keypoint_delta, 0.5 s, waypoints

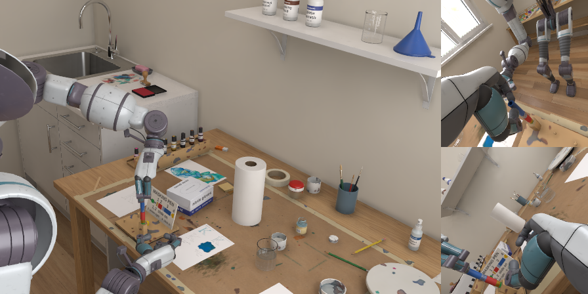R -155 997 1357, -17 4 98, 98 6 17, 21, tips 24 29 133, 25 87 135, 8 55 93. L -210 927 1462, -2 100 -6, 0 6 100, 7, tips 25 -39 133, 27 -77 135, 9 -56 87. Base. Camera 1854, 2 44 90, 100 -5 0

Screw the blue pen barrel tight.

R500499500496500499505500500t500500500i500500500m500500500 L493498502499501488534501514t500500500i500500499m500501505
